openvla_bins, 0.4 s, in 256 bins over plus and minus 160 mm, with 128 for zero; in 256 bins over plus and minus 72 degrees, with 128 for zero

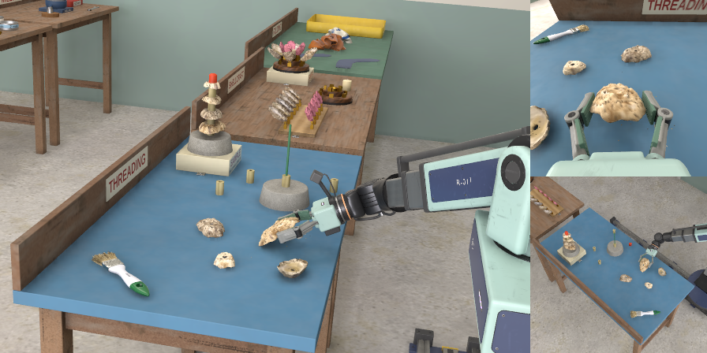R 39 123 1728, -93 34 16, 4 -33 94, 74. Base. Camera 730, 7 -94 -33

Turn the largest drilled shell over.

134 142 133 127 135 112 170 128 128 128
